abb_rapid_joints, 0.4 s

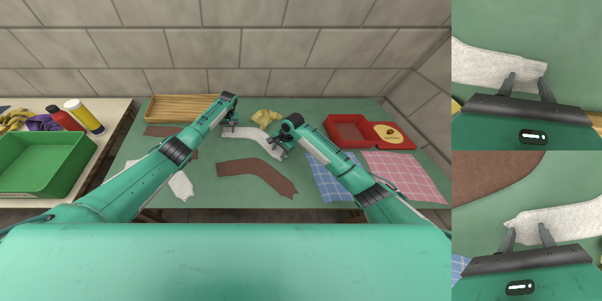R joints 35 37 -43 95 49 -98 92, 580 -274 14, 1 0 -100, 82 57 1, 50. L joints 57 -9 -41 38 29 -90 31, 732 -10 14, 0 0 -100, 0 100 0, 50. Torso joints 681. Base. Head 0 54. Camera 127 -1 662, 58 0 -81, 0 -100 0
T_ROB_R: MoveAbsJ [35.5,37.2,-43.1,95.0,49.2,-97.9,92.2], vmax, fine, tool0;
T_ROB_R: g_MoveTo 50.2;
T_ROB_L: MoveAbsJ [57.0,-8.9,-40.5,38.2,28.6,-90.2,31.1], vmax, fine, tool0;
T_ROB_L: g_MoveTo 50.2;
Set_torso [681.0];
Set_base [0.0,0.0,0.0];
Set_head [0.1,54.3];

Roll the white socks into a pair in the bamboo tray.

T_ROB_R: MoveAbsJ [35.8,36.7,-43.2,94.1,49.0,-97.6,91.9], vmax, fine, tool0;
T_ROB_R: g_MoveTo 40.5;
T_ROB_L: MoveAbsJ [57.2,-9.5,-40.6,37.0,28.6,-89.5,30.8], vmax, fine, tool0;
T_ROB_L: g_MoveTo 37.9;
Set_base [0.0,0.2,0.0];
